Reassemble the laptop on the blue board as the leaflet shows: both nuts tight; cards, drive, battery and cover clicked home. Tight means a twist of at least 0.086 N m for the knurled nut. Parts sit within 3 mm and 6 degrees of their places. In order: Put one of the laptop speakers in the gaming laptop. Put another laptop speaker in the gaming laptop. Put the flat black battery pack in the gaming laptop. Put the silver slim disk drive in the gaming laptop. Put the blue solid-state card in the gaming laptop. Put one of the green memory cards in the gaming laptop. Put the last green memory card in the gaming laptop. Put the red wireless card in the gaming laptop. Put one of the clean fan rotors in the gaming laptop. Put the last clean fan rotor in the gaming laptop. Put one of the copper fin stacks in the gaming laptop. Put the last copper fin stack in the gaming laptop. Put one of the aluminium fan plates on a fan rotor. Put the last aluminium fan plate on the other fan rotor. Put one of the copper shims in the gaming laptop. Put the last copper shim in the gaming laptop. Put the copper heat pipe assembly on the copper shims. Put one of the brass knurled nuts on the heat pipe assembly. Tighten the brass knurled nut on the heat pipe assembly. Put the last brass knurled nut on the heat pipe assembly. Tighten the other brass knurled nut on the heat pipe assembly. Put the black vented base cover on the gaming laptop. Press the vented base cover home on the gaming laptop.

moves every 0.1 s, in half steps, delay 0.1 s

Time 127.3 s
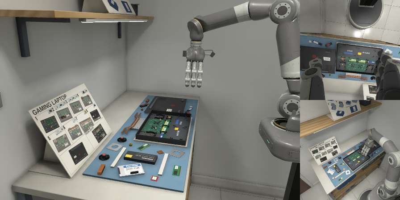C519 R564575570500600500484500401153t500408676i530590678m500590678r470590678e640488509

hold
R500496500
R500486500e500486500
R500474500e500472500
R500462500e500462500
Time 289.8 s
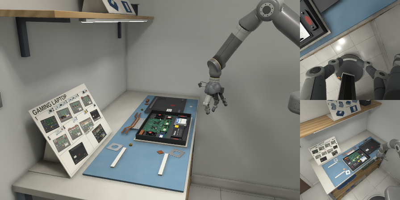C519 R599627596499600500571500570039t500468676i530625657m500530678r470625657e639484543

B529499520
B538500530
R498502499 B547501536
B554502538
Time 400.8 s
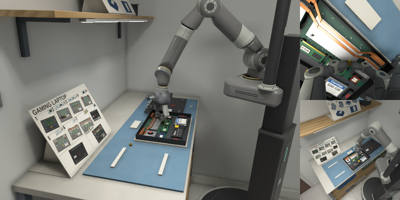C519 R521636575498600506480494598008t500483659i530626656m500513661r470621660e572483553

R502502501500610500500
R502502501500610500500
R502502501501610498500
R502502501501610498500
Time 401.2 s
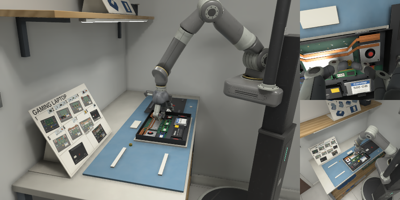C519 R522636575504600505561494579008t500483659i530626656m500513661r470621660e571488541

R502502501502610499500
R502502499502610499500
R502502499500610500500
R502502499500610500500
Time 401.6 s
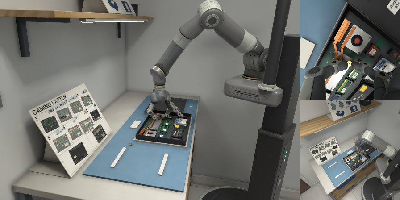C519 R522636575506600500600494506008t500483659i530626656m500513661r470621660e570494532

R502502499499610498500
R502502499499610498500
R502502499501598498500
R502500499501578498500
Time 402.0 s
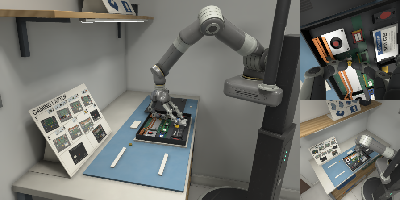C519 R522636575505600496572493431008t500483659i530626656m500513661r470621660e569501524

R502500499500550500500
R502500499500520500500
hold
hold
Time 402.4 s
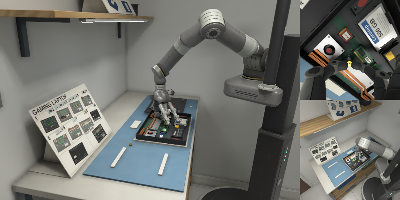C519 R522636575504600495554493416008t500483659i530626656m500513661r470621660e570503522

R502500499500496500500t500520486m500469476r500504497
Rt500506497m500489495r500501499
R502500499500496500500t500499500m500501500r500499500
R502502499500490500500t500498500m500502500r500499501
